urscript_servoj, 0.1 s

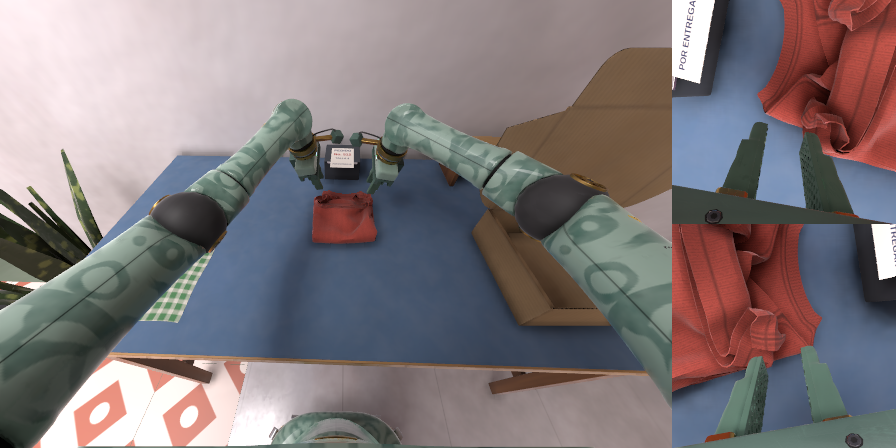R joints 88 16 -75 56 99 -88 -25, 685 -101 884, 25 20 -95, 97 -4 25, 28. L joints 80 -3 -40 39 72 -98 -36, 703 50 885, 25 -21 -95, -97 2 -26, 28. Torso joints 262. Base. Head 0 49. Camera 177 0 1294, 66 0 -75, 0 -100 0
servoj([1.5387, 0.2753, -1.3173, 0.9815, 1.7322, -1.5285, -0.4355]) # right
rq_move(189) # right
servoj([1.4030, -0.0470, -0.7040, 0.6787, 1.2542, -1.7184, -0.6283]) # left
rq_move(190) # left
set_torso([0.262])
set_base([0.000, 0.000, 0.0000])
set_head([0.0009, 0.8507])

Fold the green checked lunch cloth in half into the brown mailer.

servoj([1.5683, 0.3105, -1.3153, 1.0546, 1.7626, -1.5857, -0.3771]) # right
servoj([1.3984, -0.0180, -0.6834, 0.7826, 1.2909, -1.8427, -0.4677]) # left
set_base([0.000, 0.000, -0.0004])
